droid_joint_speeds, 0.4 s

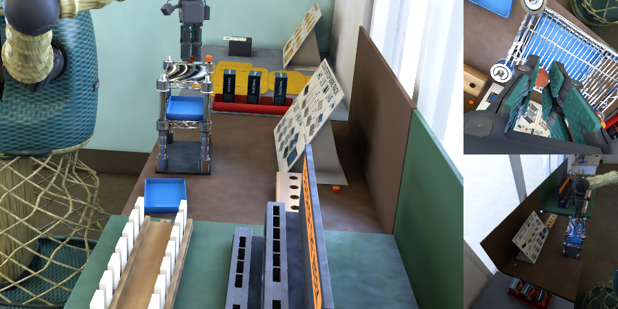R joints 148 59 60 120 -56 -94 38, 542 -275 338, 1 0 -100, -29 96 0, 15. Torso joints 514. Base. Camera 747 -2013 753, -4 93 -38, 100 6 5

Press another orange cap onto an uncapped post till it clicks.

[0.13, 0.28, -0.03, 0.14, -0.04, -0.17, -0.04, 1.00, 0.000, 0.000, 0.000, 0.000]
